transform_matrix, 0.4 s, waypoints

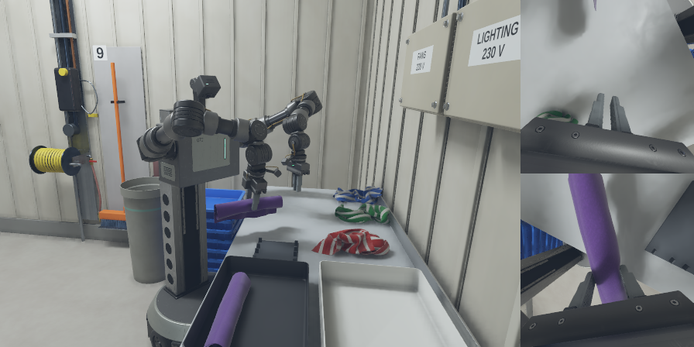R 475 -79 127, -25 8 -96, 92 -28 -27, 44. L 476 204 127, 0 0 -100, -96 29 0, 13. Base. Camera 1335 -925 558, -67 70 -25, 72 70 1
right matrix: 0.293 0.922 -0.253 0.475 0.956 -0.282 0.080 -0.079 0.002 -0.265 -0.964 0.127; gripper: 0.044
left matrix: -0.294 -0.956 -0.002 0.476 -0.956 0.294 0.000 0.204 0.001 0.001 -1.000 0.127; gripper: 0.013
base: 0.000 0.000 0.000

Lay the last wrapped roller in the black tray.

right matrix: 0.293 0.924 -0.248 0.475 0.956 -0.283 0.074 -0.078 -0.002 -0.258 -0.966 0.128; gripper: 0.038
left matrix: -0.294 -0.956 -0.001 0.476 -0.956 0.294 0.001 0.204 -0.001 0.001 -1.000 0.127
base: 0.000 0.000 -0.042
